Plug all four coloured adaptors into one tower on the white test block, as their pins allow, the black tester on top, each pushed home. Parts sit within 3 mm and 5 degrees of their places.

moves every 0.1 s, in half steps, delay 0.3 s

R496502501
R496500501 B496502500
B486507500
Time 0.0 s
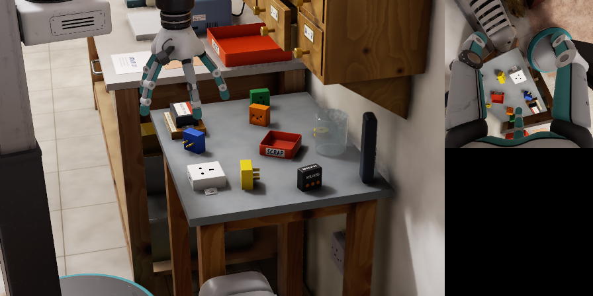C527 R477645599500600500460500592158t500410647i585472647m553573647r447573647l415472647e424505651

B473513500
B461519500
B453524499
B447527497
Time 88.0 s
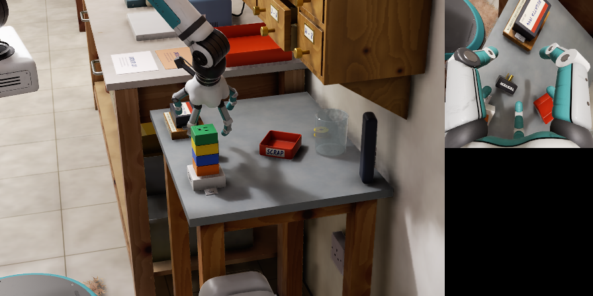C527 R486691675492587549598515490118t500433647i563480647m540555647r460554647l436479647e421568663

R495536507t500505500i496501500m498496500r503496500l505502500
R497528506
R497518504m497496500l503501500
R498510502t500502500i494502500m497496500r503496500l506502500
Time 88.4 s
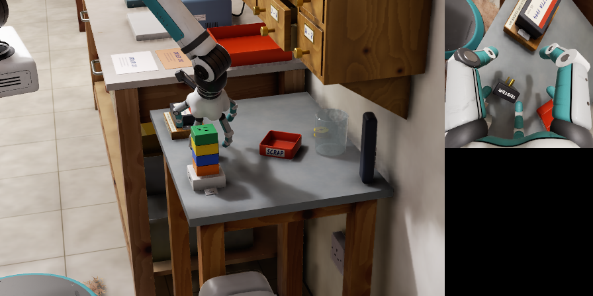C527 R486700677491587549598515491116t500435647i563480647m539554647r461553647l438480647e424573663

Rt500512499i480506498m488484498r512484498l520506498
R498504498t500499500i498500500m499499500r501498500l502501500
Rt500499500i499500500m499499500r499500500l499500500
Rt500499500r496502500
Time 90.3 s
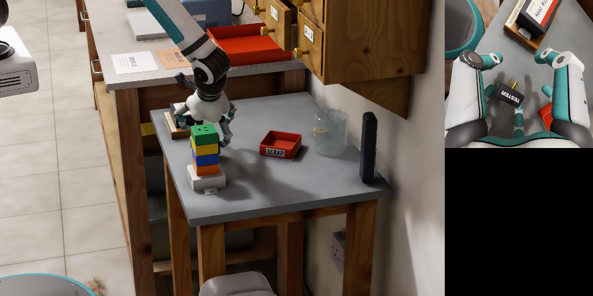C527 R486698676491587549598515491096t500444647i553483647m533546647r467546647l446482647e423571663

R500492500
Rr500497499l502503500
hold
R498500500
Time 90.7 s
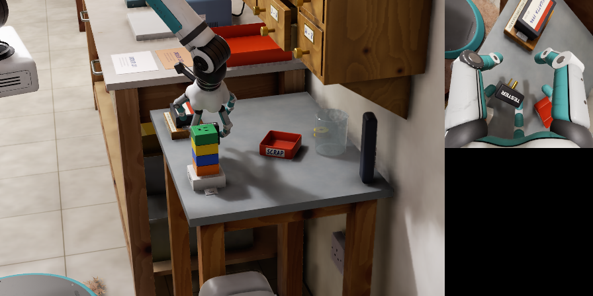C527 R487692675491587549598515491096t500444647i553483647m533546647r467546647l446482647e421568663

hold
hold
hold
R496498499500504502500r499497500
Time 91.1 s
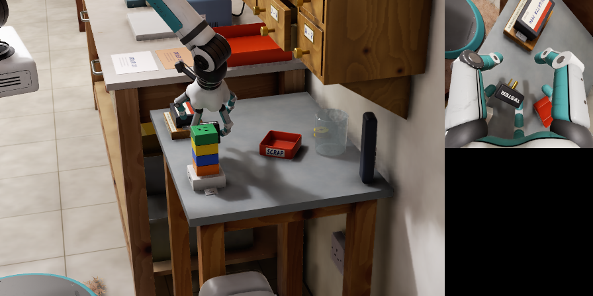C527 R487692675491587549598515491096t500444647i553483647m533546647r467546646l447482647e421568663

R492494501501512506500
R488488500506526513500r499497501
R482482500510540517500
R478476499511548522500r500496501
R478472499513552526500r500496500
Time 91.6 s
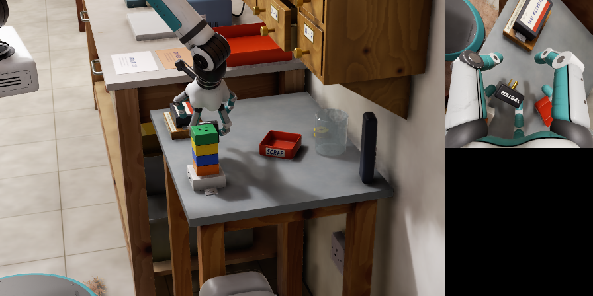C527 R486691676492586551597519484096t500444647i553483647m533546647r467546646l447482647e420567662

R478472497512554528500
R479472493512554528500
R479472491514554528500
R481472489514554528500r500496499l502503500
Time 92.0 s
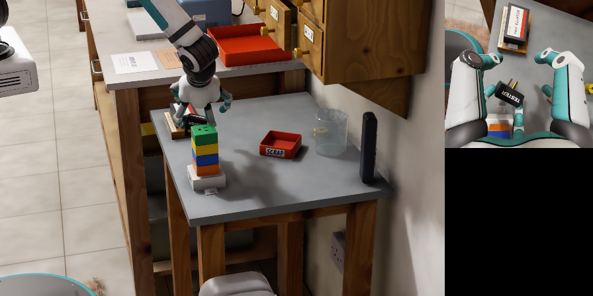C527 R482685676498580560580538453097t500444647i553483647m533546647r467546647l447482647e415563659

R482474487514552528500
R482476485516552528500
R482476481516552528500l502504500
R483476480516552528500
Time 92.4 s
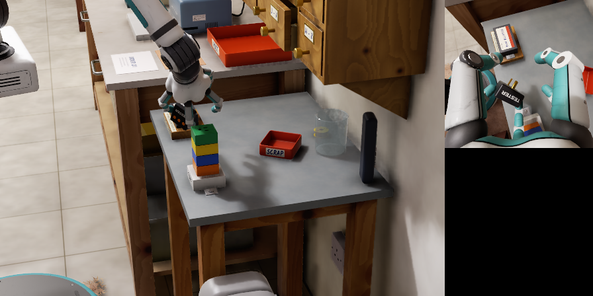C527 R478679674508574567544558431096t500444647i553483647m533546647r467545647l447482647e409558657

R485478478518552529500
R485480478520552529500
R485482476520550529500
R488484472520550529500l503504500
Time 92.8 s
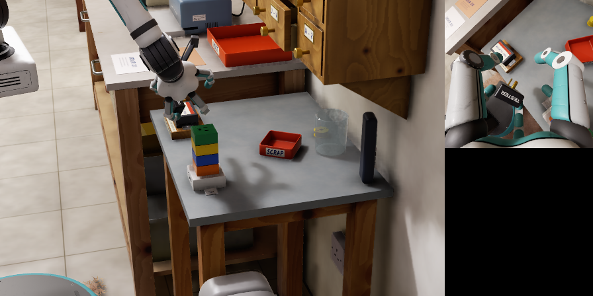C527 R475673670521568571501572431096t500444647i553483647m533546647r467545646l446483647e403554654

R488488470522550529500
R488490470524548529500
R490494468525548528500
R492496467525550528500
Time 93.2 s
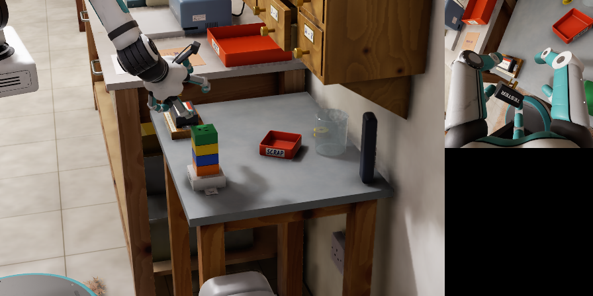C527 R473669664534562570460578451096t500444647i553483647m533546647r467546646l447483647e397551652

R494496467527548528500
R495498465527548528500
R497502465529548528500l502503500
R499504466529548526500r499495500
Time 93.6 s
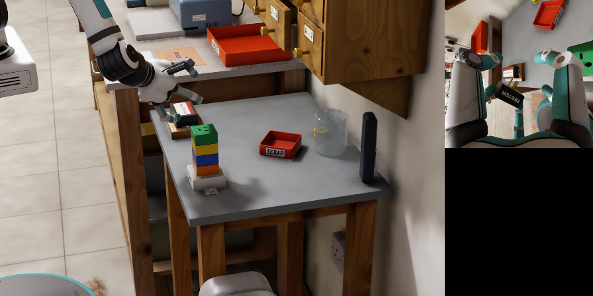C527 R471667656548557567431572488096t500444647i553483647m533546647r467546646l447483647e394550650

R500506468529548526500l501503499
R502508470529548524500
R504512470531548522500
R506518473531548522500
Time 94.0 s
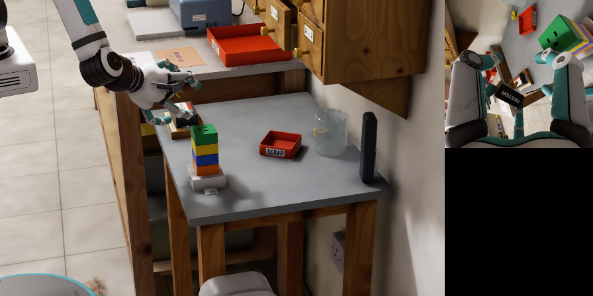C527 R471667648560554559421554530096t500444647i553483647m533546647r467546646l447483647e391549647

R511520475531548522500
R513522480532550520500l502504500
R514522484532550518500
R514524488532550518500
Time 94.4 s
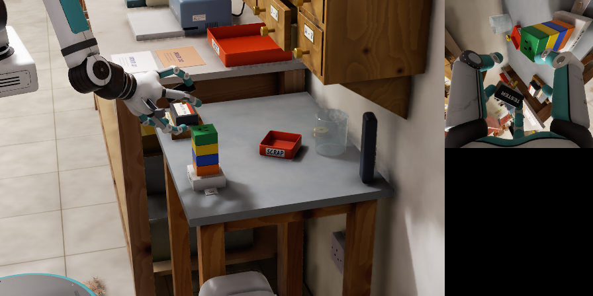C527 R473670641570553548432528568096t500444647i553483647m533546647r467545647l447482646e391550645

R513524492530548516500
R511524493528548514500
R507520495525542511500
R504518499521534509500
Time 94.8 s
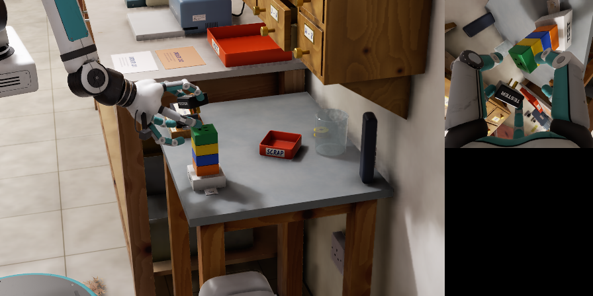C527 R477675637578553533462499592096t500444647i553483647m533546647r467545647l447482646e394552646

R502512500513522506500
R500506500505512505500
R500502500
hold
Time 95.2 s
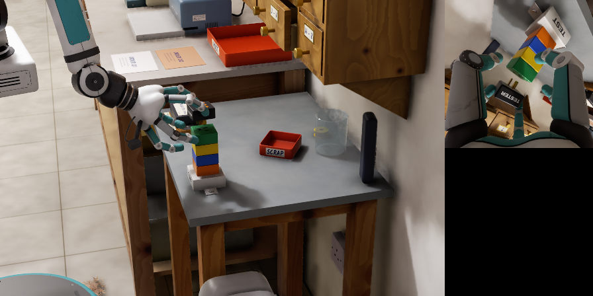C527 R479679636582555519491480597096t500444647i553483647m533546647r467545647l447482646e396552648

Rr499496500
hold
hold
Rl502504501
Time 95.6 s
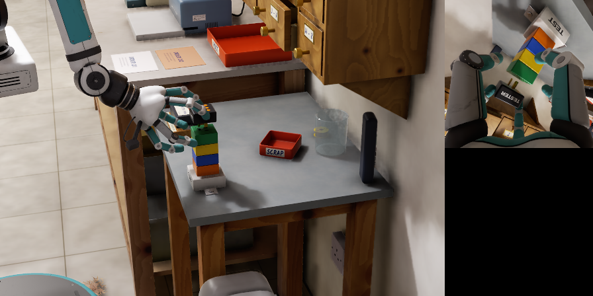C527 R479679636581556517494478597096t500444647i553483647m533546647r467545647l447483646e396552648

hold
R498502502
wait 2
Rl502504499
hold
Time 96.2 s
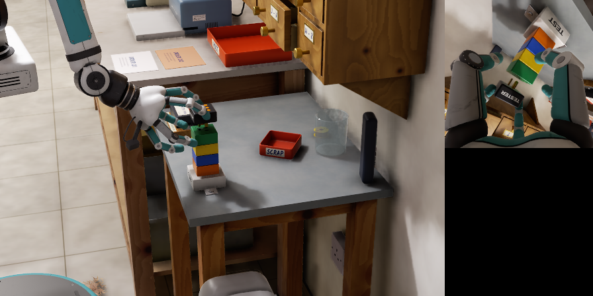C527 R479679636581556517494478597096t500444647i553483647m533546647r467545647l447483647e396552648

hold
R498502502500502500500
R498504502500504502500
R498504502499504504500
R498506502497502504500
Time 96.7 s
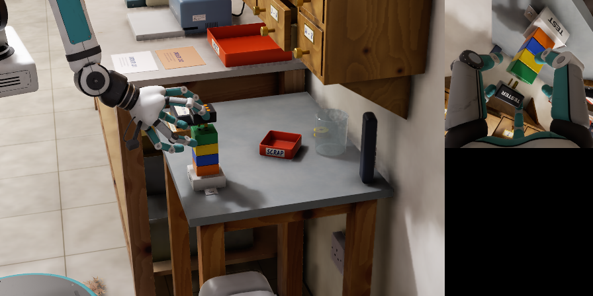C527 R479679636581556517495478597096t500444647i553483647m533546647r467546647l447483647e396552648

R498508500l502504499
R498512500
R500512500r500495499
R500510500
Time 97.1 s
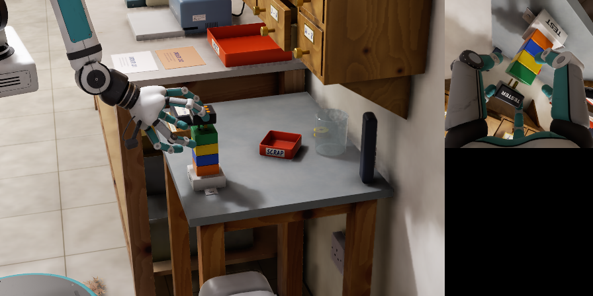C527 R478680636580558515497479598096t500444647i553483647m533546647r467546647l447483647e397552649

R498510502
Rl503504500
R498508502
Rr503494500l505504500
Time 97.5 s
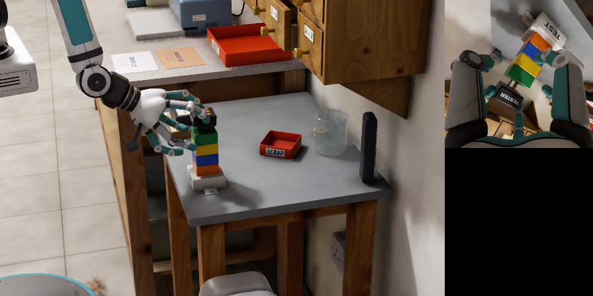C527 R479682636580558515497479598097t500444647i553483647m533546647r465546646l445483646e398553648

Rr504494500l506503500
Rr505494500
Rl507503500
Rr506493500l508503500
